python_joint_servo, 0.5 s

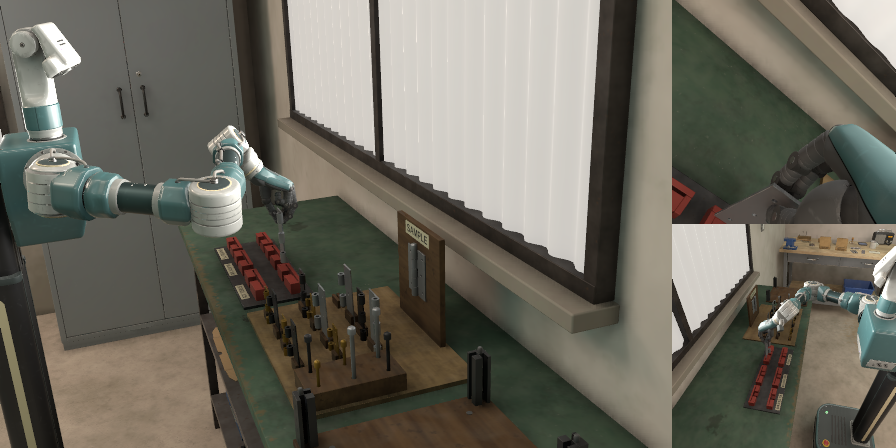R joints 83 35 -80 114 50 -90 74, 544 -27 945, 2 -3 -100, 100 2 2, 0, tips 15 40 124, 24 54 126, 6 53 125, -10 42 56, -22 41 51. Torso joints 625. Base. Camera 187 -1647 1490, 28 90 -33, 95 -31 -6
arm.servo_j([1.456, 0.604, -1.394, 1.986, 0.871, -1.572, 1.287])
arm.gripper.move(0.000)
arm.move_thumb(0.015, 0.040, 0.124)
arm.move_index(0.024, 0.054, 0.126)
arm.move_middle(0.006, 0.053, 0.125)
arm.move_ring(-0.010, 0.042, 0.056)
arm.move_little(-0.022, 0.041, 0.051)
torso.move(0.625)
base.move(0.000, 0.000, 0.000)

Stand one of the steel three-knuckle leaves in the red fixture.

arm.servo_j([1.441, 0.615, -1.400, 1.985, 0.856, -1.556, 1.282])
arm.move_thumb(0.017, 0.053, 0.119)
arm.move_index(0.022, 0.047, 0.123)
arm.move_middle(0.005, 0.046, 0.122)
arm.move_little(-0.021, 0.041, 0.051)
